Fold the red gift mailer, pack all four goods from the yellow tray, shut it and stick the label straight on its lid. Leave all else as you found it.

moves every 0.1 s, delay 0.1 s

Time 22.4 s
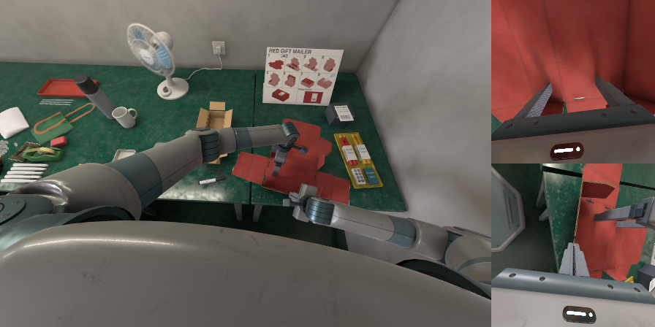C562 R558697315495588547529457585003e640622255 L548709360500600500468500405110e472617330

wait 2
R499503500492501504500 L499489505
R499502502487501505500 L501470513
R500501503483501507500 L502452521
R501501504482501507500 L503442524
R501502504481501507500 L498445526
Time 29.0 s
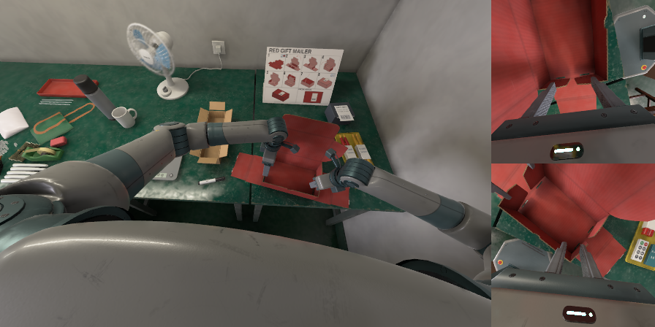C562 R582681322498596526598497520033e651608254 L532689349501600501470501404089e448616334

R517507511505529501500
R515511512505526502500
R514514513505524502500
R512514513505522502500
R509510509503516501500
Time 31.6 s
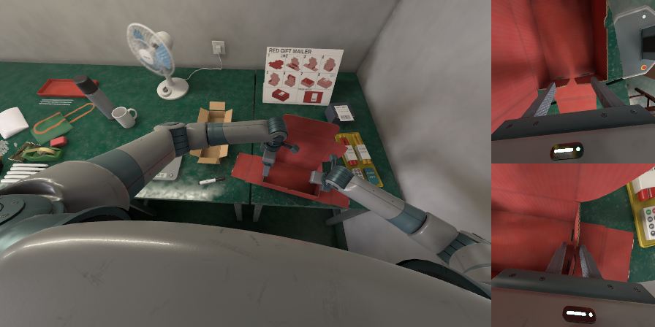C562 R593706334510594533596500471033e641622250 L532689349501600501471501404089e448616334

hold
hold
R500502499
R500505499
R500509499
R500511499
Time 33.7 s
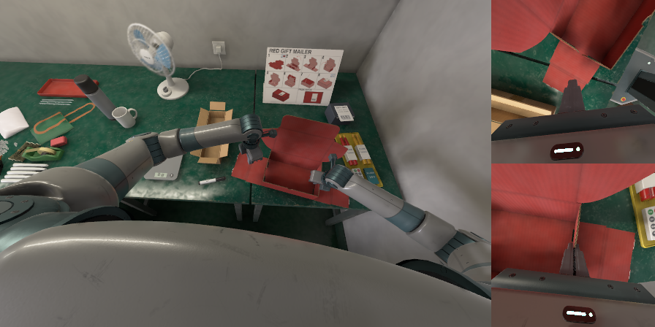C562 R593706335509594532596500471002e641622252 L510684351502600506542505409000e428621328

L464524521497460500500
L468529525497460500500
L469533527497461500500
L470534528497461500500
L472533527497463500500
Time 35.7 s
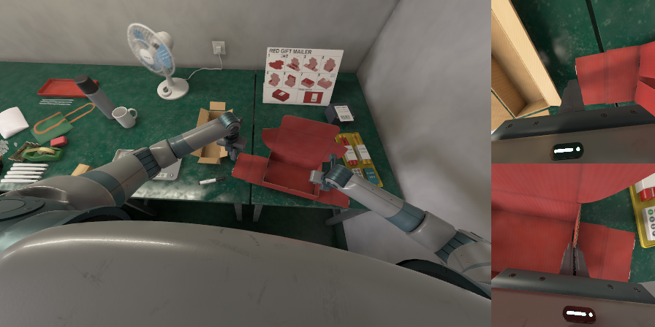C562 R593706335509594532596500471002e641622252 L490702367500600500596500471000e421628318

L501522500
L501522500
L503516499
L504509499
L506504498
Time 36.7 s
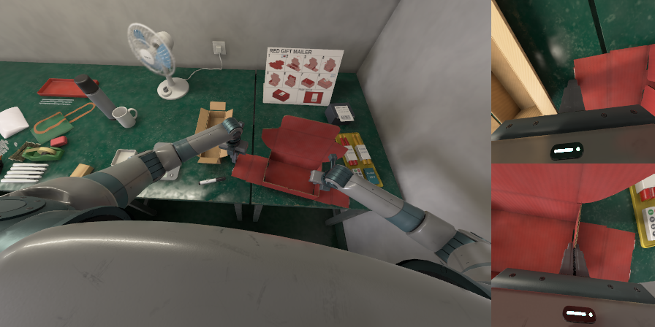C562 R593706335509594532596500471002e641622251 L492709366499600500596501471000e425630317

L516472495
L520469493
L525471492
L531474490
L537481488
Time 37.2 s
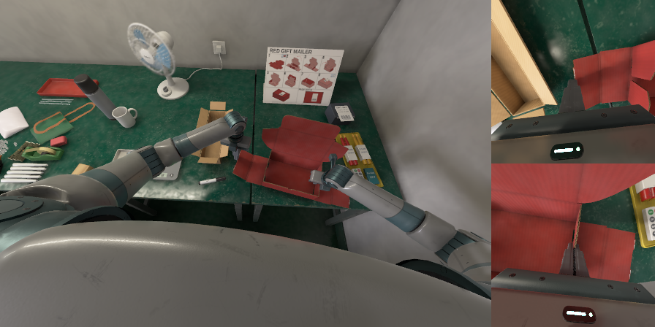C562 R593706335510594532596500471002e642622251 L495698365498600501596502471000e425628320

L542488486
L543491485
L540490485
L533479487
L529471487
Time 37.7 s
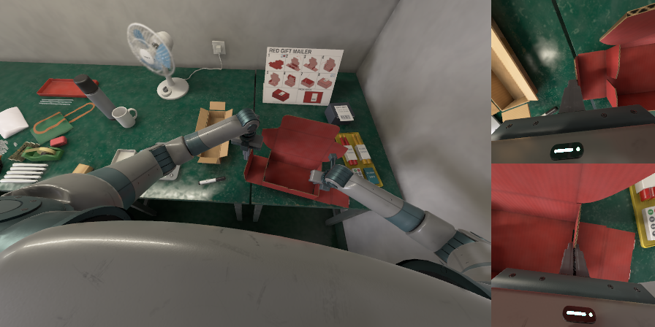C562 R593706335509594532596500471002e641622252 L509692361499600500596501471000e434628321

L530470485
L532473484500500500520
L535480482
L536489481499500500522
L535500483499500498500
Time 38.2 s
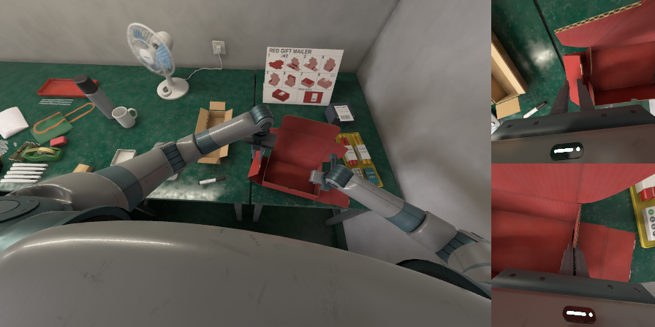C562 R593706335509594532596501471002e641622251 L521682355500600501596500471020e444628323

L533510486498500495540
L527518490497500490500
L521522492495500484519
L514520495494500479500e476514483
L510517496493500477500
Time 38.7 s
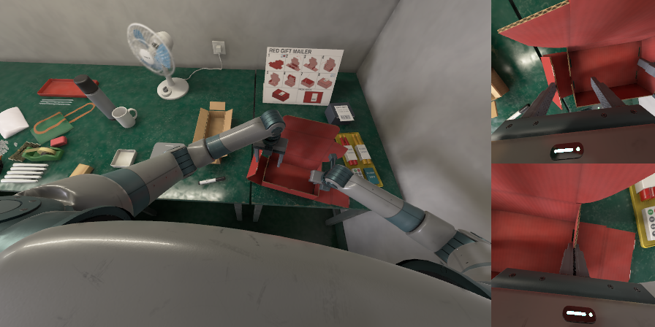C562 R593706335509594532596500471002e641622252 L533685350508600497595492471089e450631320

L509512497493500475500
L509510497493500476500
L507507498495500482500
hold
hold
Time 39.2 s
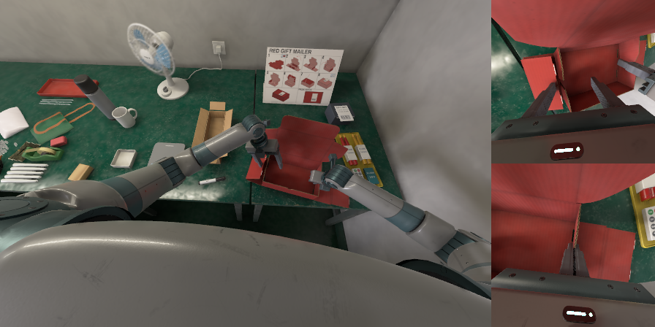C562 R593706335509594532596500471002e641622252 L537691349537592488588461473089e440636313

L501500500
hold
hold
L504499499
L507499498501499500483
L508501501507497502500
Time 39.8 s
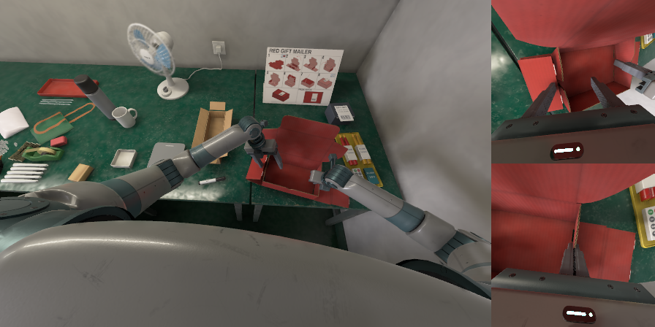C562 R593706335509594532596500471002e641622252 L537691349540591487587458473089e439637312

L507505505513495503489
L506507509519494505500
L505508510521493506500
L505508511523494507500
L504508512523494507497
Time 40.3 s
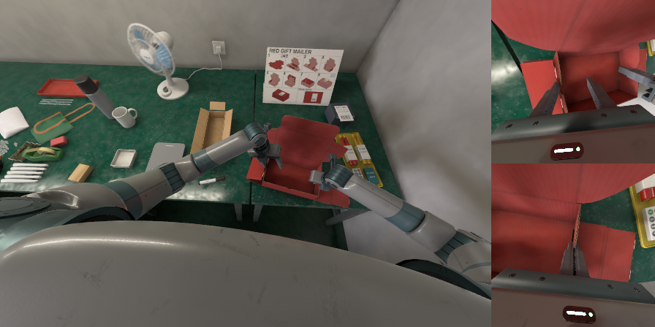C562 R593706335509594532596500471002e641622252 L539693351536593505590467472070e440639309

L503509512523495508500
L502509511523496508497
L502509511524497507500
L501509511524497507494
L500511512525498505500e505509484
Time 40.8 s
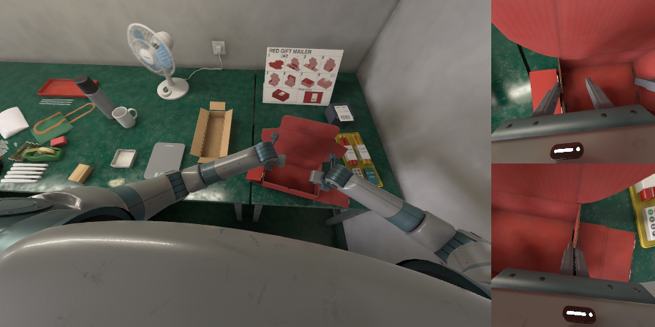C562 R593706335509594532596500471002e641622252 L541696355525590536595486471064e444642304

L499512513525498504490e502509484
L496514514524499501500
L493516513521500499486
L488513514517500498500
L485510514512500497500
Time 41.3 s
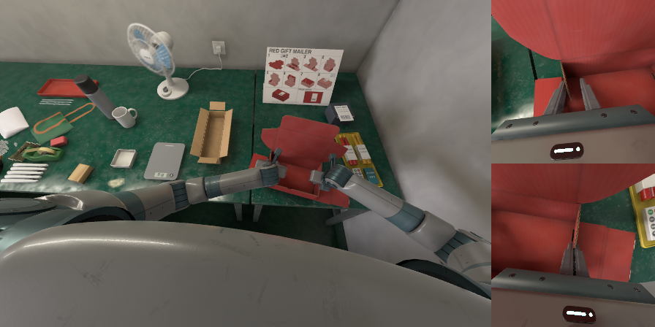C562 R593706335509594532596500471002e641622252 L540701361520575564596499471034e444646297

L486506512507500498500
L489505509503500499474
hold
hold
hold
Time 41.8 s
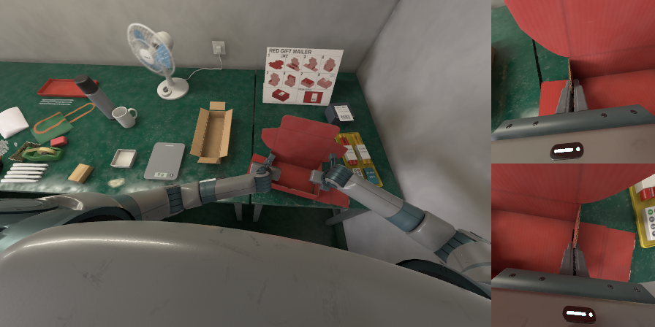C562 R593706335510594532596500471002e641622252 L536704364522567571596500470005e440647295

hold
hold
L499501500501500500500
L500504502505500499500
L502508504511500497500
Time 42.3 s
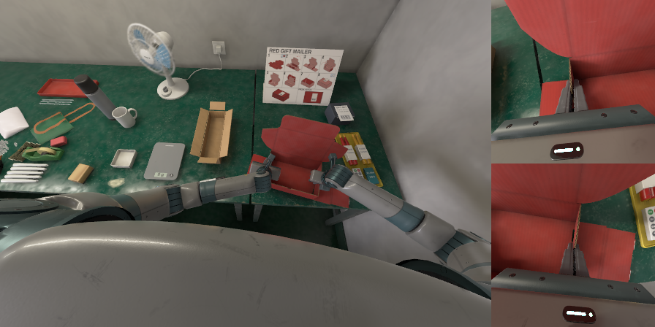C562 R593706335510594532596500471002e641622252 L536704364522566571596500470005e440647295

L503511504515500496500
L504511504516500495500e506507484
L503511502512500496500
hold
hold
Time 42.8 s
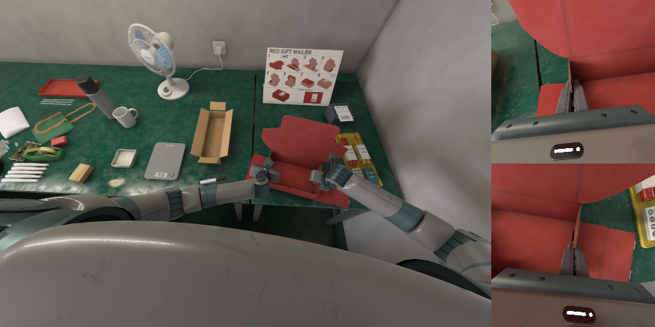C562 R593707336510594532596500471002e641623253 L538704367525557578595500469006e441648293

hold
L498513500508498498497
hold
L500513499
L500513499508499497505
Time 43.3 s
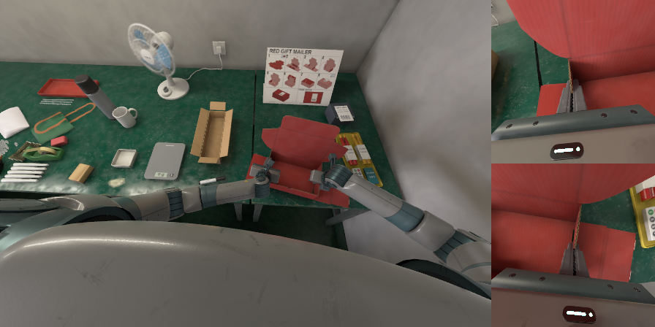C562 R593707336510594532596500471002e641623253 L537704367525557578595501469003e441648292

hold
hold
L499513499507498497497
hold
hold
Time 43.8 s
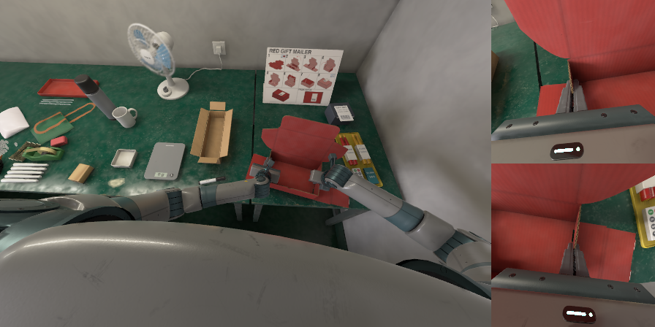C562 R593707336510594532596500471002e641623253 L537704367525557579595501469003e441648293

L501513499508499497505
hold
L499513499
L499513499508498497497
hold
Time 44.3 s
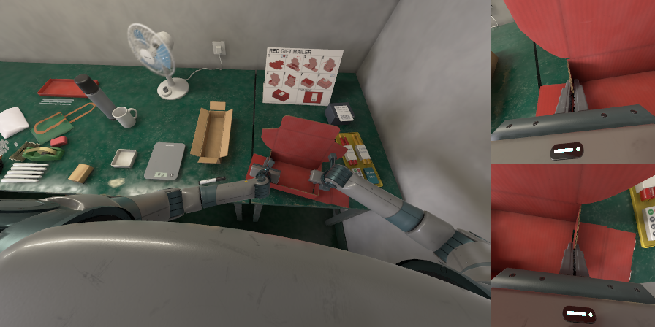C562 R593707336510594532596500471002e641623253 L538704367525557579595501469006e441648292

R500500500500500500500
L500513498507498496505
hold
L499514499507498496497
hold
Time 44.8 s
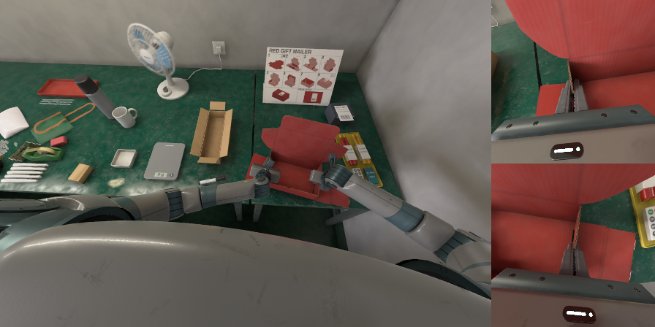C562 R593707335510594532596500471002e641623252 L537704366525557579595500469006e440648292

hold
L500514498508499498505
hold
R500500500500500500512 L499514499507498498497
L499514499507498497500
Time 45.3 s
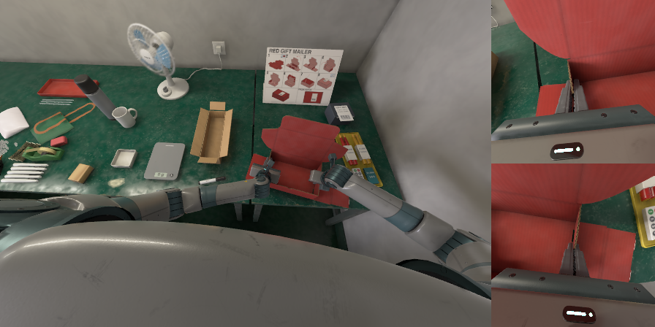C562 R593707335510594532596500471002e641623252 L537704367525556579595501469006e440648292

L500514498508498496505
L500514499
R500500500 L498514499509498497500
hold
L496514494509498496500
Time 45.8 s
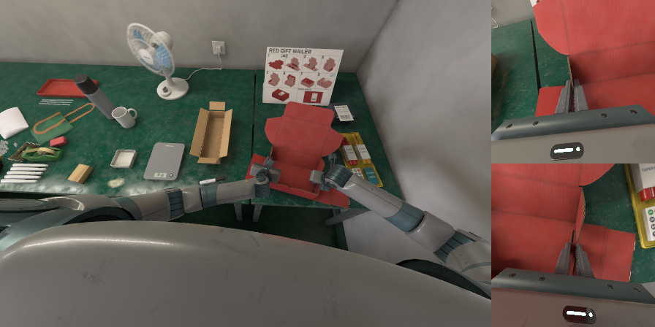C562 R593707335510594532596500470014e640623251 L538704367526555579595501469006e440648291

L496514493508498496497
hold
L496516493
L496516493507497496505
hold
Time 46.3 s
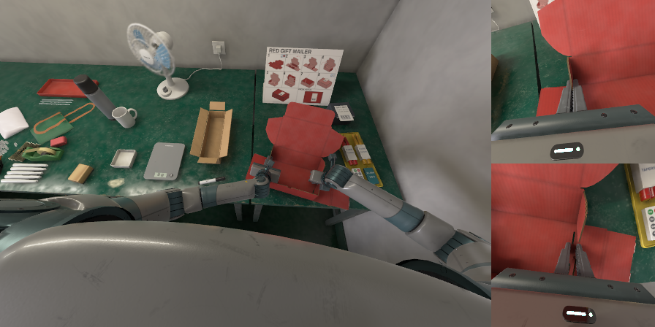C562 R593707335510594532596500470014e640623252 L538704368526554580595502468002e441648291

hold
hold
hold
L495517492506497497504
hold
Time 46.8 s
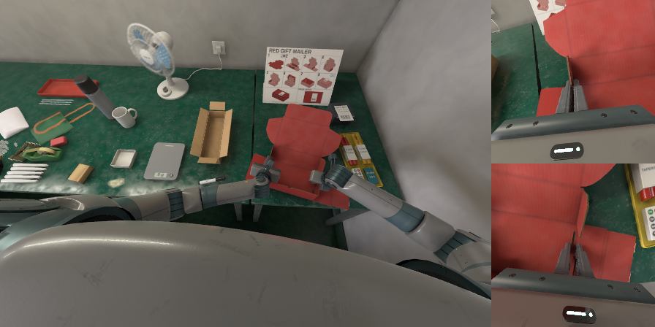C562 R593707335510594532596500471014e640623252 L538704368526553580595501468009e441648291

hold
hold
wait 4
L495517492506497496491
hold
L495517492507497496500
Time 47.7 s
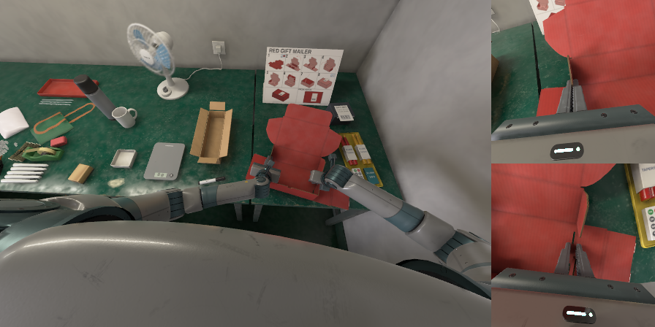C562 R593707335510594532596500471014e640623252 L538704368526554580595502468002e441648291

L495518493
hold
L495519493507497495500
hold
hold
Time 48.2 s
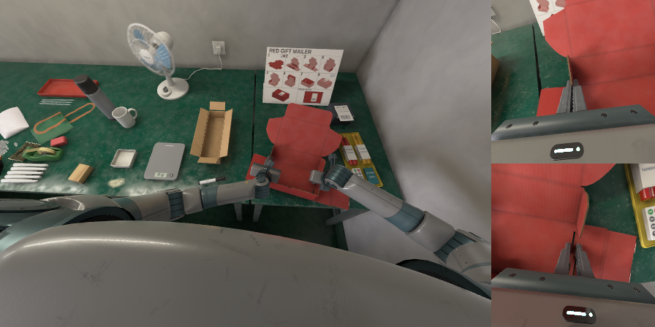C562 R593707335510594532596500471014e640623252 L538703368526552581595502468002e441648291

hold
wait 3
R499499501501499500500
hold
hold
hold
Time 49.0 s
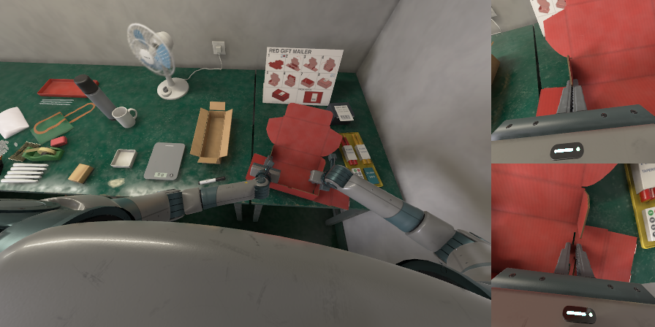C562 R593707335509594533596500471014e640623252 L538703368527552581595501468002e441649291

R501498502499501500522 L495520492505497497510
R502496504497502501500 L495519491504497497509
R502490507495502501500 L494518490503497498500
R503486509494502502500 L494516489503497497500
R504482514491502502500 L494515489
R506482519488501503500 L494513490505497497500
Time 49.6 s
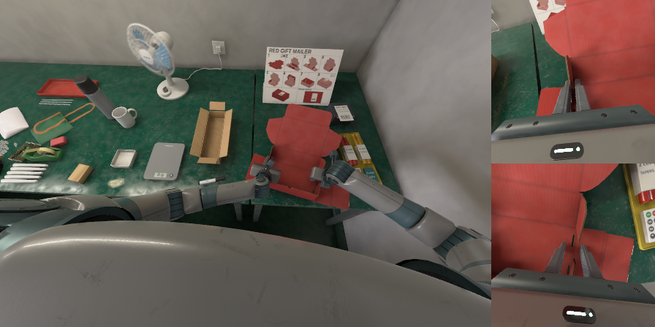C562 R593704337509595529595500470036e640622254 L538704367526554580595501468011e440648291

R507482525486501504500
R508483528484500505500
R509483530483500506500
R508484529484500506500
R506487521488500504500
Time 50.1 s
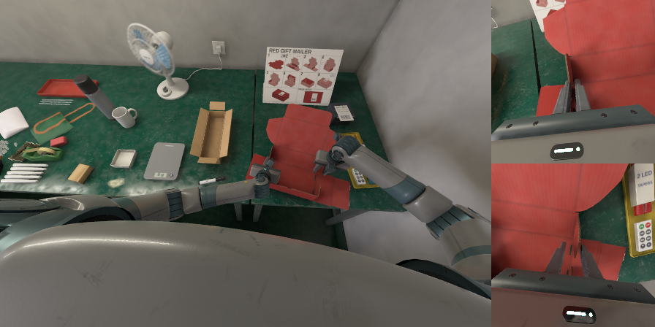C562 R597698346504599511595500468036e639618268 L538704366526556579595501468011e440648291

hold
R501496504497500501500
hold
R499499500
hold
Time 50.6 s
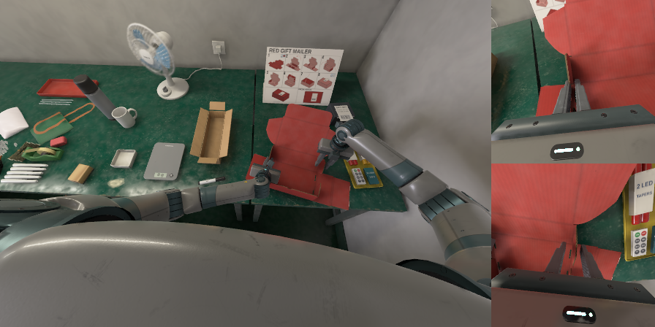C562 R598695351500600500595500468036e636615276 L538704366526556579595501468011e440648291

R499499500500500500464
hold
R500499499
hold
R501500499502500499500
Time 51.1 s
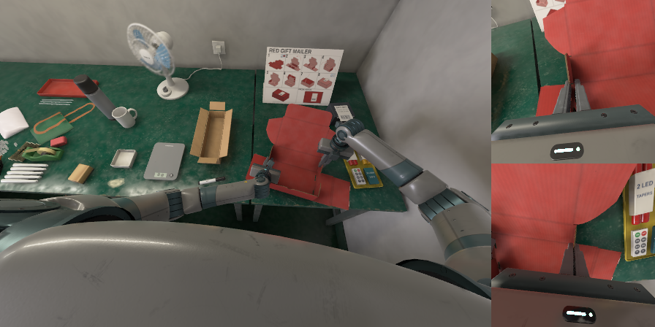C562 R598695351500600500595500468002e636615276 L538704366526556579595501468011e440648291

R500500495508500497500
R498500492516501494500
R497500489523501492500
R497501487526500491500
R497502487526500491500
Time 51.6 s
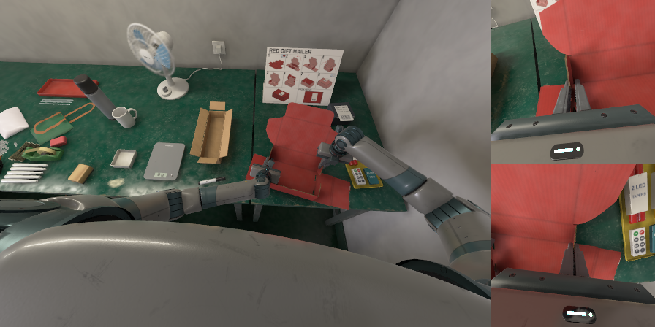C562 R598695350505599514595500468002e639616269 L538704366526556579595501468011e440648291

R497503487526500491500e507511457
R497504487526500491500
R497505487525500492500
R497505488524501492500
R497506489522501493500
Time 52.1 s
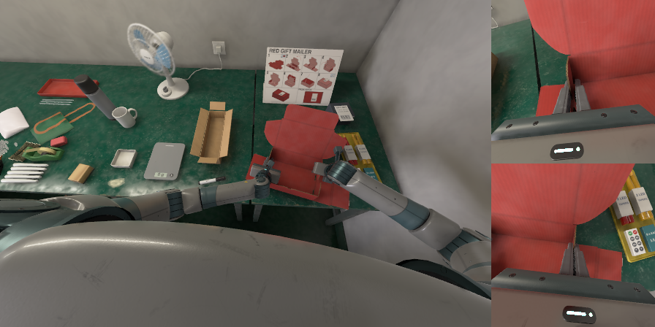C562 R596696345516585550595500469002e642622251 L538704366526556579595501468011e440648291

R498506490519501493500
R498505491516501494500
R499504493511500496500
hold
hold
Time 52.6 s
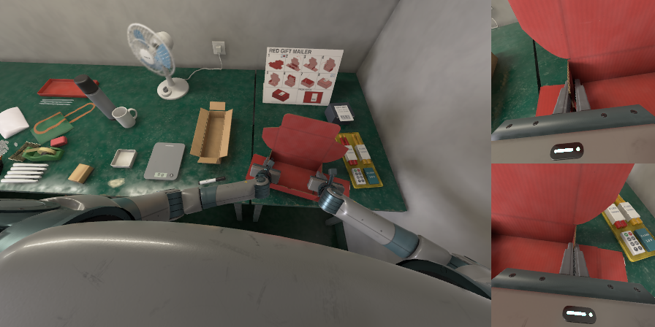C562 R595698342523567571595500468002e637628238 L538704366526556579595501468011e440648291

hold
hold
hold
R500502497502501499500
R500502496504501499500 L494513497507497497489
R500502496504501499500
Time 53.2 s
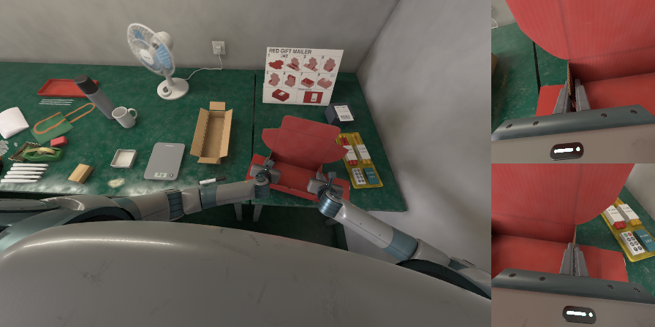C562 R595698341524564573595500469002e637629236 L538704366526556579595501468007e440648291

hold
hold
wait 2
R500502498502501499523
hold
hold
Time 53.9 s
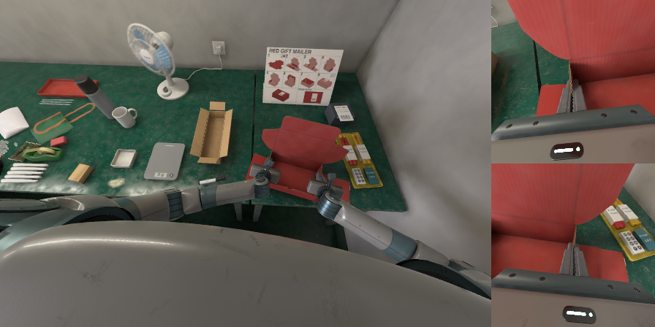C562 R595698341524564573595500469016e637629235 L537704366526556579595500469002e440648291

hold
R499497499500500500500
R497485493491500503500e513487510
R496472485482500506500e524476519
R497463479474499509500
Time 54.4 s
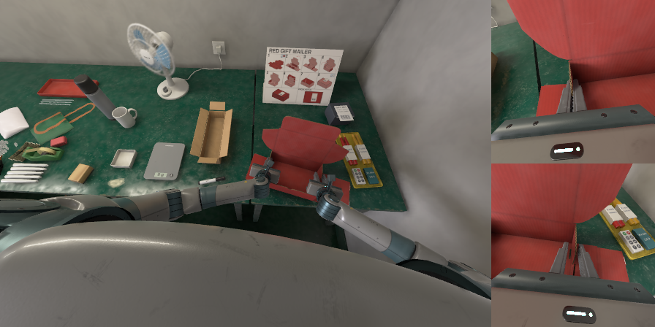C562 R595698340525564573595500468025e636629235 L537704366526556579595500468002e440648291

R500462475470499510475
R514468474470499510500
R529476474470499509500
R545485475471499509500
R554492476472499509500
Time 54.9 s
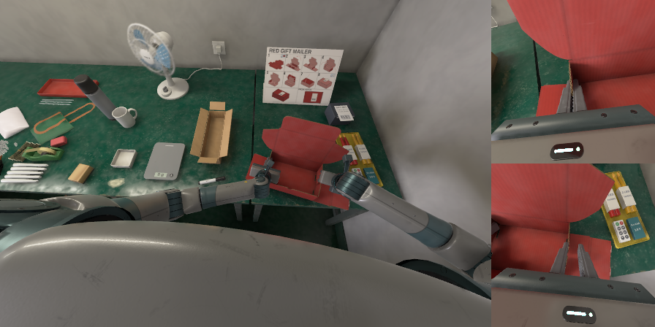C562 R598685332515588545595500468010e649615243 L538704366526556579595500469002e440648291

R557500478475500509500
R556506479478500508500
R552514480482500507500
R548521481485500505500
R543526483488500504500
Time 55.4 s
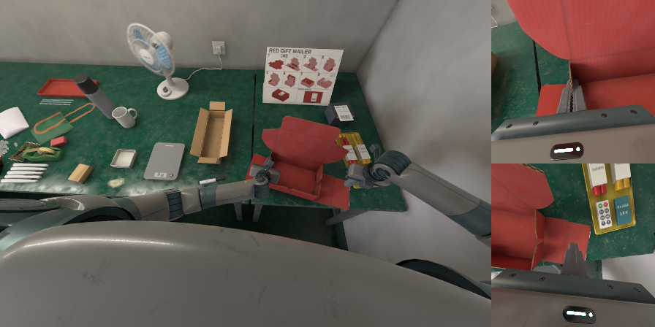C562 R620686323505599514595500469000e659599243 L537704366526556579595500469002e440648291

R537530485490500503500
R527533489493500502500e497504504
R517535492495500501500
R508526496
R504515498
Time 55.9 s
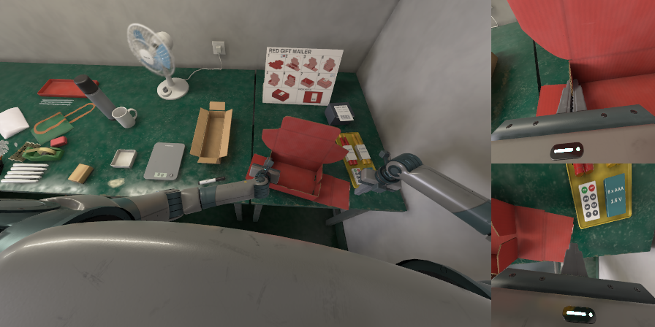C562 R633698317500600501595501469000e659598243 L537704366526556579595500469002e439648291

R501506499
hold
hold
hold
R499507499
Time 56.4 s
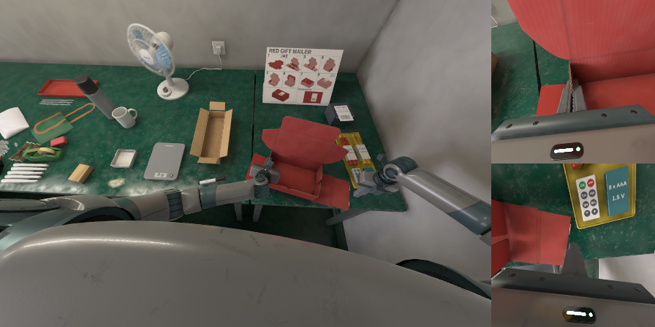C562 R634702317500600500595500469000e658600243 L537704366526556579595500469002e440648291

R499514499
R499521498
R499522498500501500500
R496516499
R494509501
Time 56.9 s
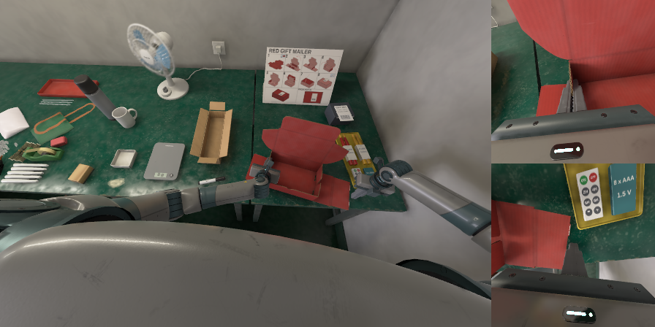C562 R634708316500600500595500469000e657603244 L537704366526556579595500469002e440648291

R492503502
R491501503
R490497503
R491491502
R493483502
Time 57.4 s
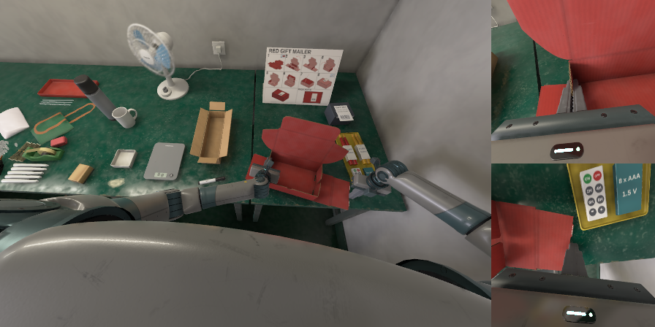C562 R632709317501600500595499468000e656605245 L537704366526556579595500469002e439648291

R490476503
R485472504
R480469506
R474470508
R468474510
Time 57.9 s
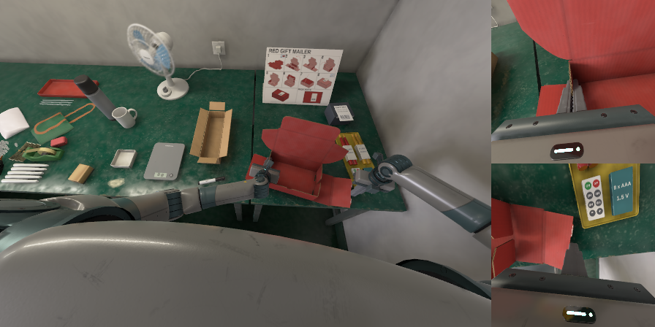C562 R630700318502600500595498468000e657602245 L537704366526556579595500469002e439648291

R462482512
R458488513
R457490513
R463485511
R467476510
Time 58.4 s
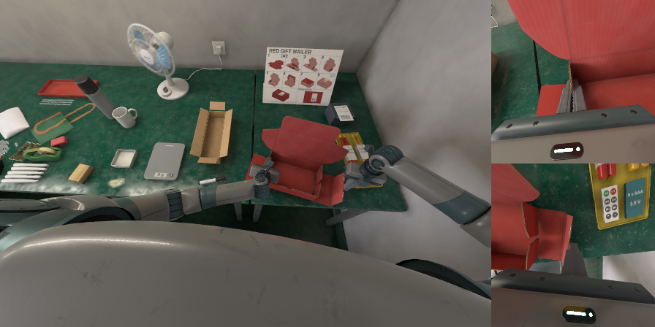C562 R617693322500600500595500468000e655604249 L537704366526556579595500469002e440648291

R469471510501500501520
R468471511
R466473511500500500540
R463480512500500500500e487508526
R462487512
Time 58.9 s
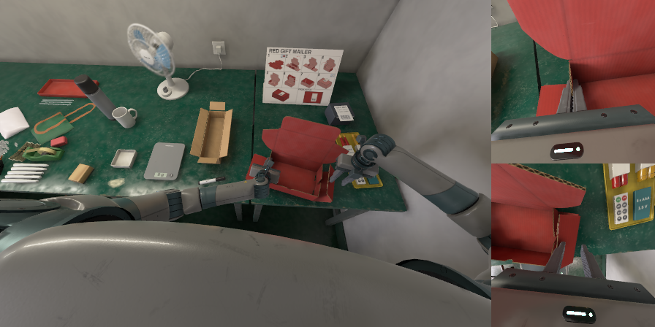C562 R605683326500600500595500468039e653605256 L537704366526556579595500469002e440648291

R472493509
R483497506
hold
hold
hold
